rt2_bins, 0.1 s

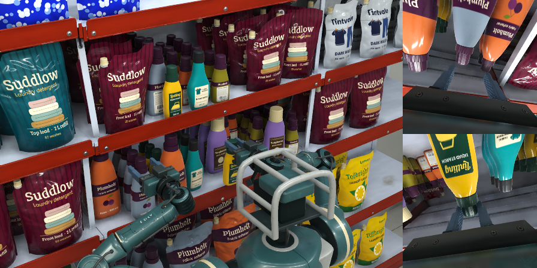R 439 -142 1230, 100 -2 0, 2 100 1, 31. L 431 208 1261, 100 6 6, -6 100 0, 67. Base. Camera -830 854 2121, 73 -50 -47, -56 -83 0

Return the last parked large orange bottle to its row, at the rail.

0 122 139 128 128 128 129 254 127 106 128 128 128 126 100 128 128 128
